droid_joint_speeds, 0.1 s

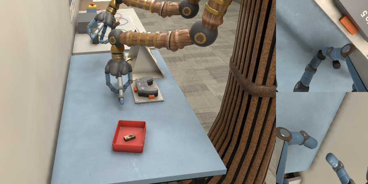R joints 46 12 -26 90 33 -79 -14, 712 -373 188, 48 31 -82, 88 -17 45, 33, tips 0 -26 163, 143 0 160, 0 26 163, -146 0 158. L joints -54 15 30 72 -7 -85 35, 556 -53 31, 0 0 -100, -99 -16 0, 9, tips 0 14 177, 137 0 165, -1 -15 177, -136 0 165. Torso joints 677. Base. Camera 422 1212 740, 3 -87 -49, -100 -2 -2

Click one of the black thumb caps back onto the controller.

[0.00, 0.00, 0.00, 0.00, 0.00, 0.00, 0.00, 0.83, 0.000, 0.000, 0.000, 0.000, 0.000, 0.000, 0.000, 0.000, 0.000, 0.000, 0.000, 0.000, -0.15, -0.16, -0.07, 0.53, 0.09, -0.39, 0.16, 1.00, 0.000, 0.000, 0.000, -0.023, 0.000, 0.007, 0.000, 0.000, 0.000, 0.023, 0.000, 0.018, -0.001, 0.000, 0.000, 0.00]
